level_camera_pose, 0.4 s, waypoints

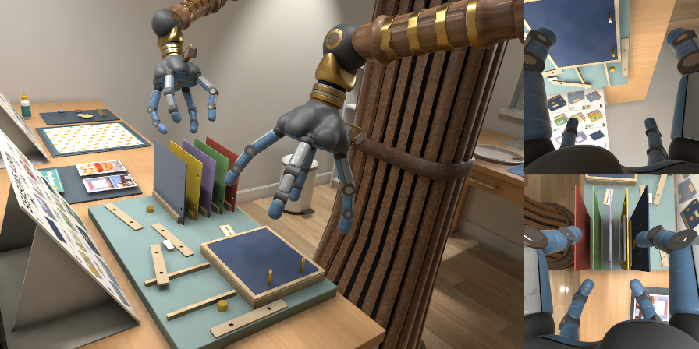R -174 304 1047, 29 81 -51, -93 36 5, 112, tips 0 -71 179, 61 0 179, 0 61 179, -61 0 179. L 75 318 655, -26 93 -24, 94 19 -30, 195, tips 0 110 179, 110 0 179, 0 -110 179, -110 0 179. Base. Camera 531, 4 38 92, 100 -10 0
R456576512529581449407536505112t500500500i500500500m500500500r500500500 L519579414474593476594519470195t500500500i500500500m500500500r500500500 B500500500

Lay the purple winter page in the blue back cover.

R457578512529582450407536505076t500520500i480500500m500480500r520500500 L515585429466591476585518450195
